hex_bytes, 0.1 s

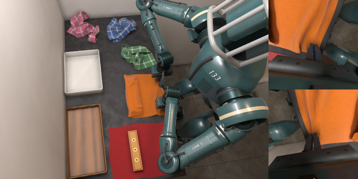R 203 1050 551, 0 100 0, -99 0 -17, 5. L 222 1050 375, -1 100 0, 99 1 16, 4. Camera 1063, 5 91 42, 100 -6 0

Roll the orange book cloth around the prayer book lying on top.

800800800800800800EFC800800800800800800F0D
